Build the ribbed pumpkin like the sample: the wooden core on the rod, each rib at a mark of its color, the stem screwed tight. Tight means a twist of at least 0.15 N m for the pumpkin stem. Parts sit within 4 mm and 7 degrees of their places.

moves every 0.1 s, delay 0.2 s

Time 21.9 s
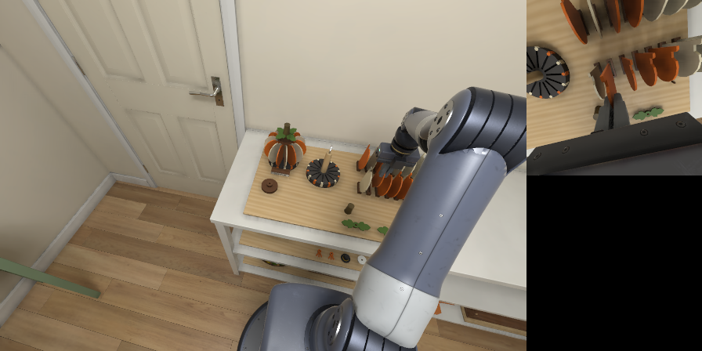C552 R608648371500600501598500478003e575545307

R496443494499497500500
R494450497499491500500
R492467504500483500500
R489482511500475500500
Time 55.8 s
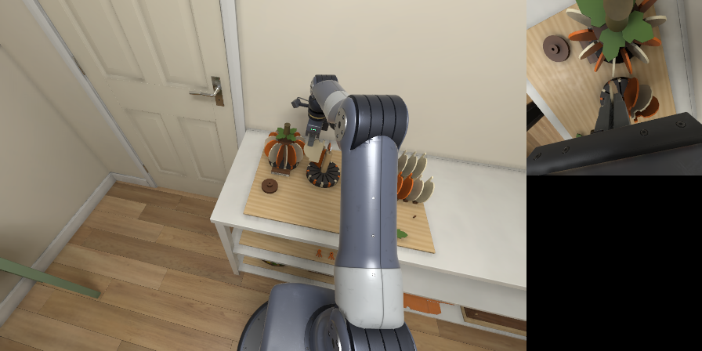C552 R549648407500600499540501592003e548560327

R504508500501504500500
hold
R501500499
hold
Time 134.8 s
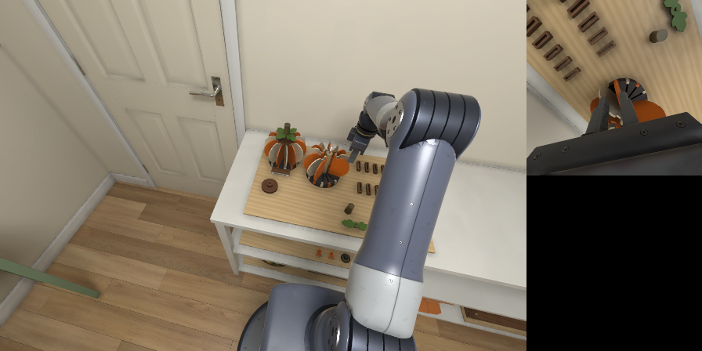C552 R590651391498600501443500418020e568553318

R555502500501531501500
R561502501502534501500
R561502500502534501500
R561502500502534501500
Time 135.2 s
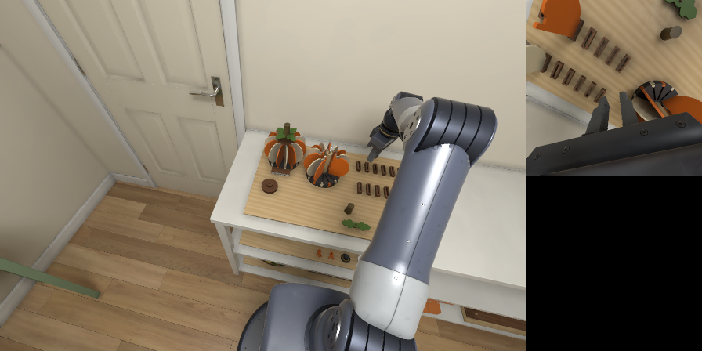C552 R614652391498600505412500453020e579559319

R556502500502531500500
R549501500502527500500
R542501500502524500500
R536501500502521500500
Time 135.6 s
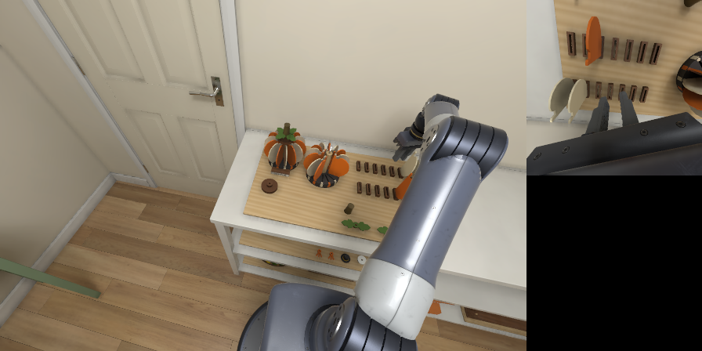C552 R634653392499600507400500492020e591569320

R528501500501516499500
R522500500501512499500
R514500500501508500500
R509500500501505500500
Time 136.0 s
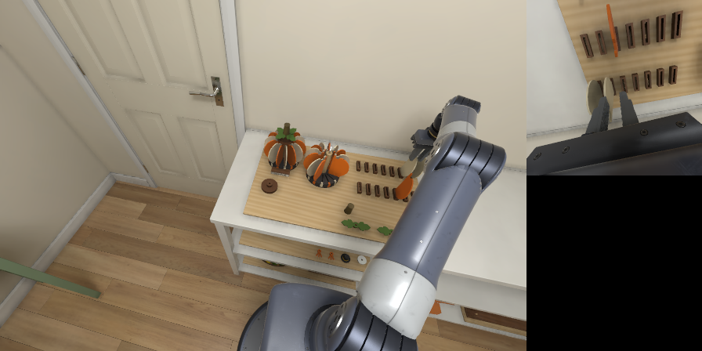C552 R648654392502600509402500519020e597578320

hold
hold
hold
hold
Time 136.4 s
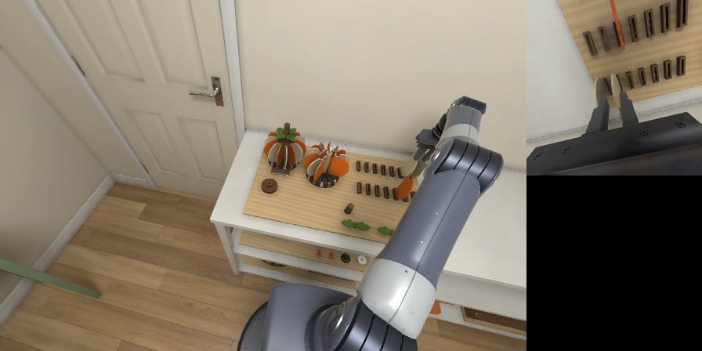C552 R650654392502600509402500522020e599580321

hold
R499499499
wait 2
R499505500
R498512501499501500500
R497519502
R496521502
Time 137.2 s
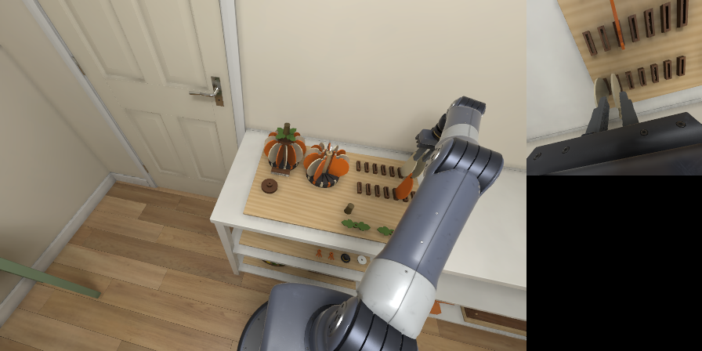C552 R650656393502600509402500522020e599582321

R497516501
R497509500500500500480
R498504500
R499502500
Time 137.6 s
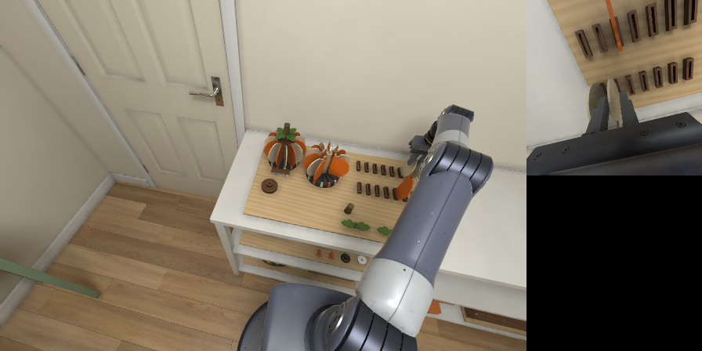C552 R649663394502600508403500523020e599585323

hold
R499500499
hold
hold
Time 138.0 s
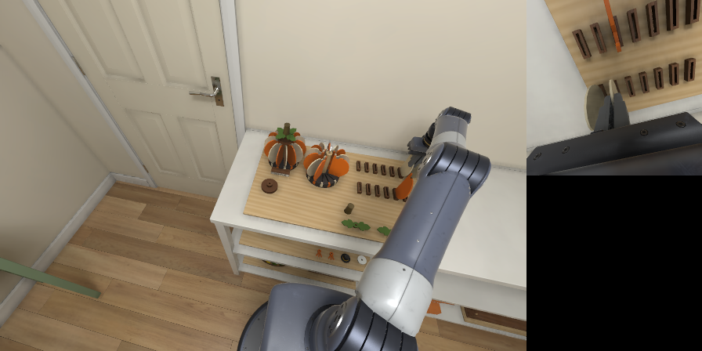C552 R648664394502600508403500523003e599585323

hold
R499499499
R499493499
R499485499
